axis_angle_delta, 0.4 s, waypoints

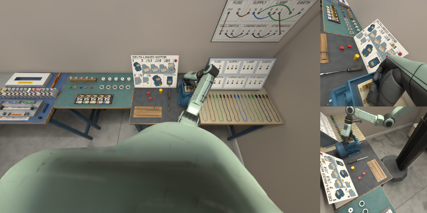R 719 -5 188, -2 -3 -100, 56 83 -3, 3, tips 23 40 128, 25 72 131, 8 53 87, -14 49 78. Base. Camera 92 21 914, 46 15 -88, 31 -95 0

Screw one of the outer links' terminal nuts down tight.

position: 0.0 0.0 0.0; rotation: 0.77 0.46 0.44 0.3; gripper: 0.0; thumb: -1.1 0.7 0.0; index: 1.1 -0.6 0.0; middle: 0.0 0.0 -0.1; ring: 0.0 0.0 0.0
base: 0.0 0.0 0.0
